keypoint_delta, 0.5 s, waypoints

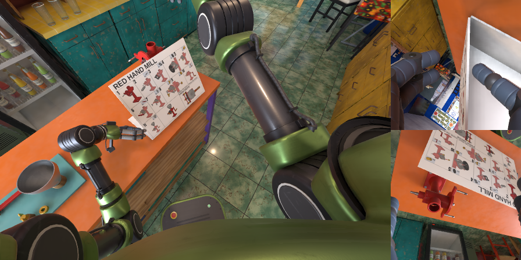R -54 214 678, -8 99 -12, -9 -13 -99, 126, tips 0 -75 146, 12 74 147, -12 74 147. L -245 589 333, 76 56 33, -63 48 61, 35, tips 0 27 145, 12 -25 147, -12 -25 147. Base. Camera 673, 0 87 50, 100 0 0

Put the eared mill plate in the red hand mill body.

R486517499 L481489491496494516510479507t500508501i500491500m500492500 B500500500
